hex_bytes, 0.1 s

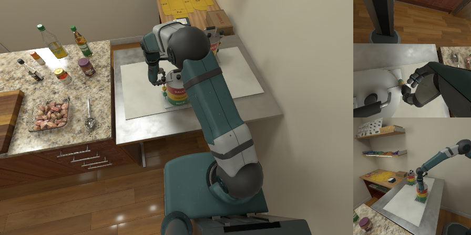R -80 693 610, 37 80 48, -49 60 -63, 26, tips 15 27 124, 24 67 125, 6 67 125. Base. Head -4 62. Camera 934, 0 88 47, 100 0 0

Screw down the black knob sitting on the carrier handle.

81B8017FF80467F617BBD800800800800800800800800800800800800800800
